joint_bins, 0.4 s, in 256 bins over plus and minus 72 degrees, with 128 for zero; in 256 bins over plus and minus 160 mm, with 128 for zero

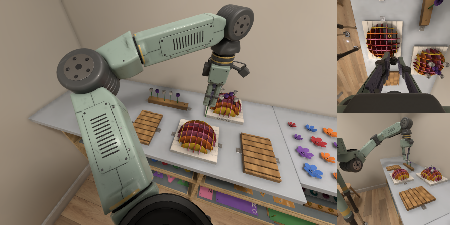R joints -34 115 71 104 61 100 34, 622 -184 201, 1 0 -100, 94 -35 1, 19. Torso joints 562. Base. Camera 238 -5 515, 72 -4 -70, -6 -100 0

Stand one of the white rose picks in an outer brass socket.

128 120 133 142 135 120 119 40 129 128 128 128
